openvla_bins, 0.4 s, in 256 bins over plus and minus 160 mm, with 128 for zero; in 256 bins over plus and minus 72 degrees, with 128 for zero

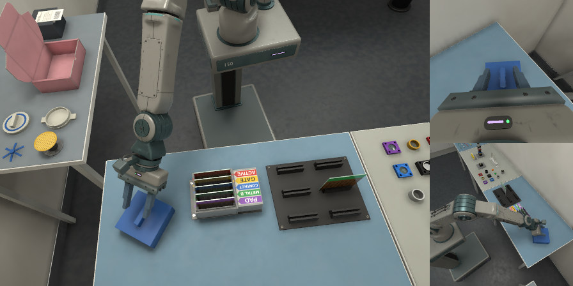R -200 167 668, -26 92 30, -91 -33 24, 51. Camera 777, -5 -48 -88

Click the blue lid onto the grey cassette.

127 136 141 128 128 129 117
